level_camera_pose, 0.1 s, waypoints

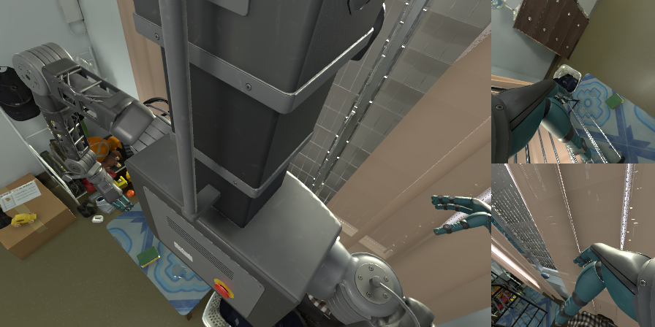R 564 551 335, -69 68 27, 47 13 87, 96, tips 15 -12 123, 21 106 124, 4 106 125, -13 107 122. L -398 950 566, 11 92 38, -63 -23 74, 96, tips 15 12 123, 21 -106 124, 4 -106 125, -13 -107 122. Base. Camera 1794, 9 77 64, 99 -11 0
R641638334431568527547513587096t500500500i500500500m500500500r500500500 L400737392511592538437477574096t500500500i500500500m500500500r500500500 B500500500

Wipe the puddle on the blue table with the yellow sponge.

L404737385518593531437486576096
